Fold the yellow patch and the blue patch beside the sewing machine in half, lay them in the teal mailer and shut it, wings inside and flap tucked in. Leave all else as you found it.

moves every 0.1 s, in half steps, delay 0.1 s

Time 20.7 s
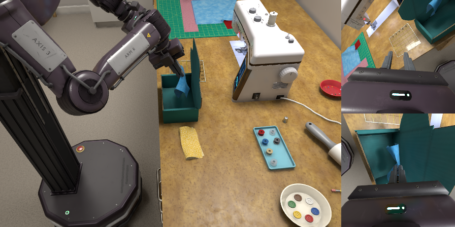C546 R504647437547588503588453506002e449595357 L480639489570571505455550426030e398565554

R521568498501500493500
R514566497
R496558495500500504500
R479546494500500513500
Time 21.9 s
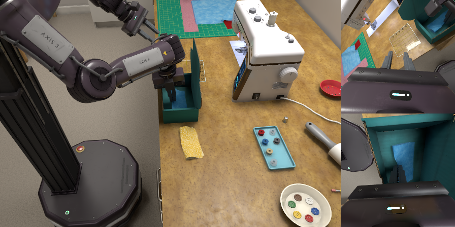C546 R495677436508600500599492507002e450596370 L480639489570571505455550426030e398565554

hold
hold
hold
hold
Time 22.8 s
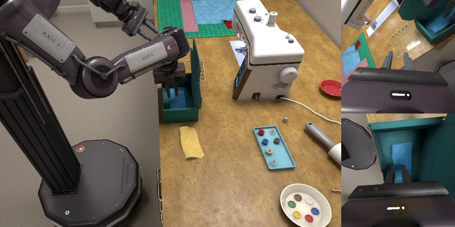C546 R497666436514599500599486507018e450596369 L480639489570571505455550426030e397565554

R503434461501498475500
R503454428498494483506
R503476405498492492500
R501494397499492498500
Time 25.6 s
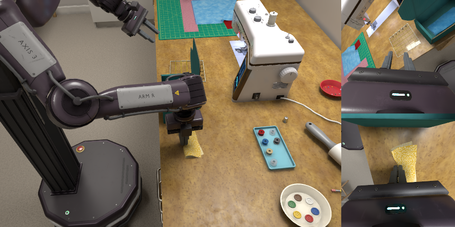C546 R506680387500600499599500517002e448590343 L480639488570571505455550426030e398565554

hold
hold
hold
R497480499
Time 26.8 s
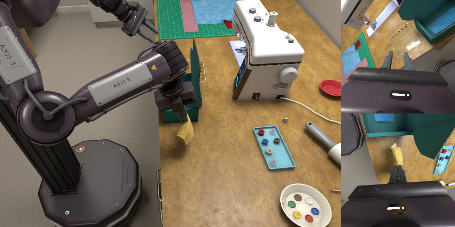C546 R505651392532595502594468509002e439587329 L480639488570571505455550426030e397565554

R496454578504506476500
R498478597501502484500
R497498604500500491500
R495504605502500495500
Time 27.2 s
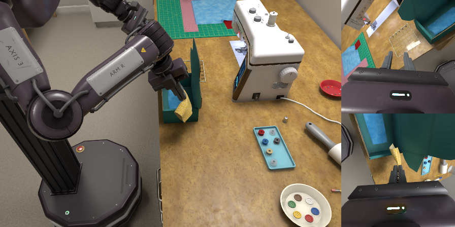C546 R505645411543590502590457507002e443592340 L480639488570571505455550426030e398565554

R494504603502500495500
R496504602500500496500
R497504595500500496500
R497502557
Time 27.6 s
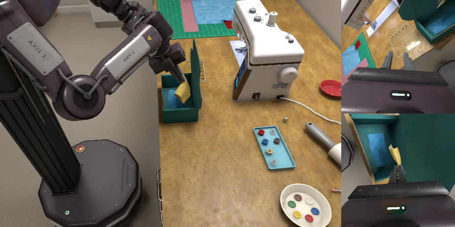C546 R505647434546589502589454506002e448596357 L480639488570571505455550426030e398565554

R497498517
hold
hold
hold
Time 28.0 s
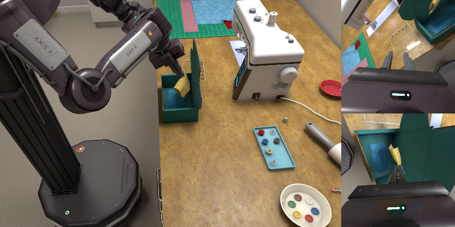C546 R504647436546589503588453506002e448596358 L480639488570571505455550426030e398566554

hold
hold
hold
hold
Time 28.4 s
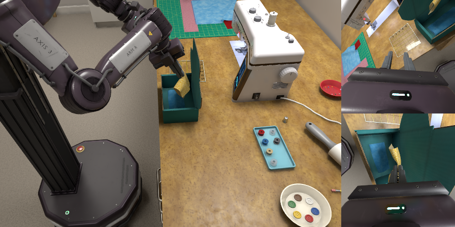C546 R504647436546589503588454506002e448596359 L480639489570571505455550426030e397565554

hold
hold
R507528501500500496500
R519558502500500491500
R521566498502500490500
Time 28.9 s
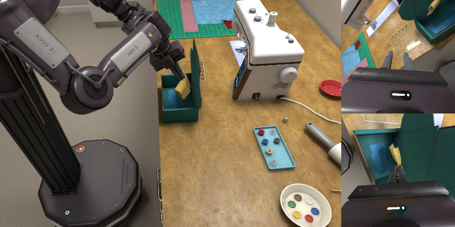C546 R506653437549587502587451506002e453591356 L480639488570571505455550426030e397565554

R514564497
R496556495501498506500
R478546495499498516500
R465538497499500525500
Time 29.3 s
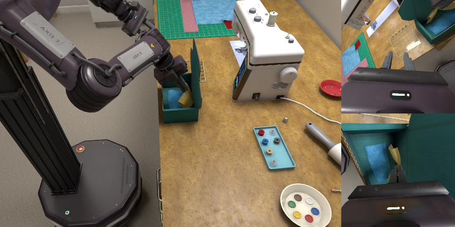C546 R507666436546589503589454507002e455590356 L480639488570571505455550426030e397565554

R459532498500500531500
R462530494499500534500
R464528495497500535500
R467528496497502535500
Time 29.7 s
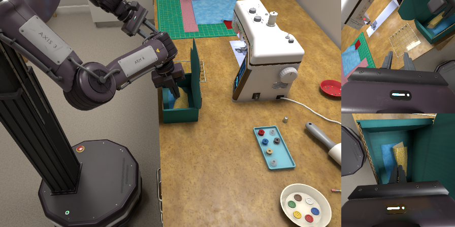C546 R499673436522597501597478507002e450595364 L480639488570571505455550426030e397565554

R472526498498502532516
R486514498499500521500
R501502497
hold
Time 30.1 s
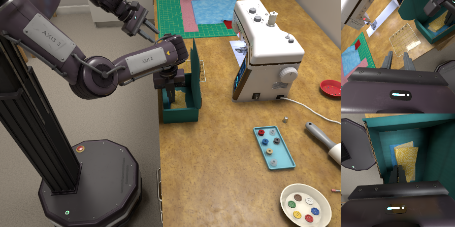C546 R495677436507600500600493507012e451596371 L480639489570571505455550426030e398565554

hold
R499498498
hold
hold
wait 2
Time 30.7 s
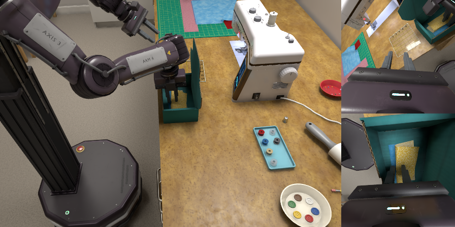C546 R496676436507600500600493507018e451595371 L480639488570571505455550426030e397565554

hold
R498498496
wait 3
R499474498
R500450500501500497500
R503436501501500488500
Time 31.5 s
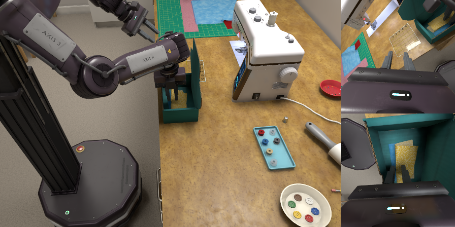C546 R496671436508600501599492507018e451595370 L480639488570571505455550426030e397565554

R502434499501500479500
R504432498500500473500
R504436498500500473500
R500460500501500484500
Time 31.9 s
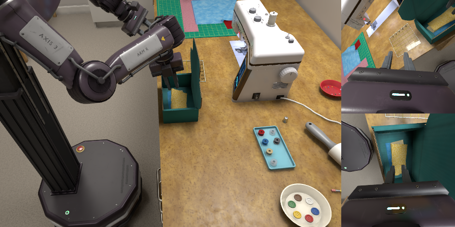C546 R497657436526597501596474507018e450596365 L480639488570571505455550426030e397565554

hold
hold
hold
R498502496503514501505
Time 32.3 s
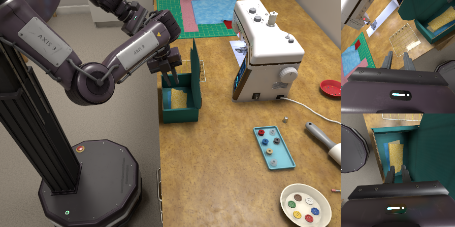C546 R497655436528596501596472507018e450596365 L480639489570571505455550426030e398565554

R498504496505530502510
R498506496508534503500
R499508498508534503515
R499508498507534501500
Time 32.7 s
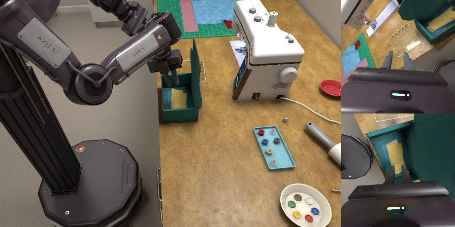C546 R497657436526597500595474482028e447598367 L480639488570571505455550426030e398565554

R499506498507534501511
R498506496508534503500e473516518
R497506499508534503505e465520519
R496506497505534502500e466518517
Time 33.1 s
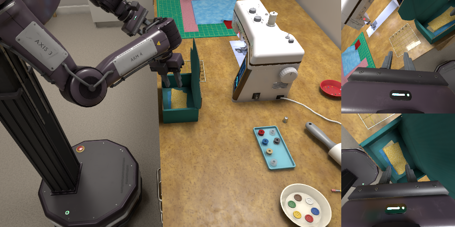C546 R497659436524597499588478457044e441602371 L480639488570571505455550426030e398565554

R499504498507534501505
R499506498508534503500
R499506498508532503505
R499506498507532501500
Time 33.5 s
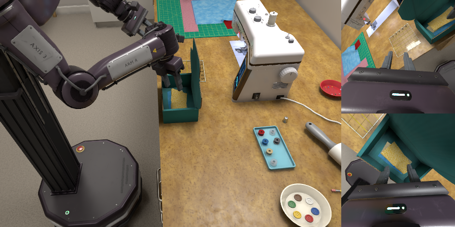C546 R498660436521598498574483435054e437604373 L480639488570571505455550426030e398565554

R498506496507534501505
R498506496507534501500
R499506498507534501505
R497508499508534503500
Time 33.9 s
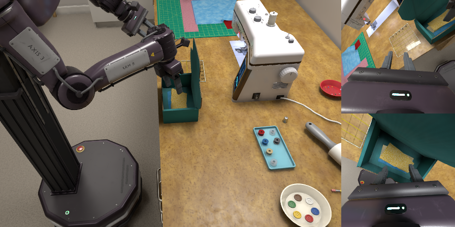C546 R498662435519598497555487417064e434605373 L480639488570571505455550426030e398565554

R497508499508534503504
R499508498506534504500
R499510498505532502505
R499512498507532501500
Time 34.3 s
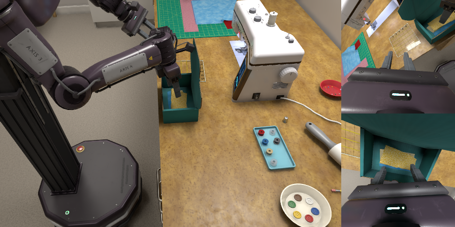C546 R498664436516599498532493405073e432606375 L480639488570571505455550426030e398565554

R501514497507534501500
R503522496508534503500
R504530498508532503500
R503534496504524500500
